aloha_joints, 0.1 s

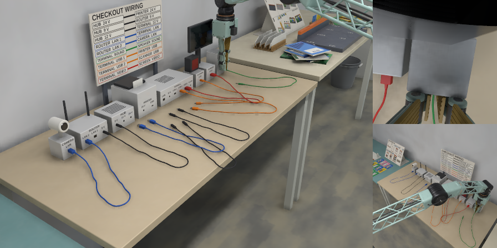R joints 23 76 34 0 71 -24, 1040 -420 850, -1 1 -100, 2 -100 -1, 8. Torso joints 162. Base. Camera -15 1279 1567, 54 -70 -47, -80 -61 -1
[0.395, 1.328, 0.585, 0.002, 1.242, -0.416, 0.05, 0.162, 0.000, 0.000, 0.000]

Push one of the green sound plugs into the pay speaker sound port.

[0.394, 1.341, 0.555, -0.001, 1.270, -0.413, 0.00, 0.162, 0.000, 0.000, 0.000]
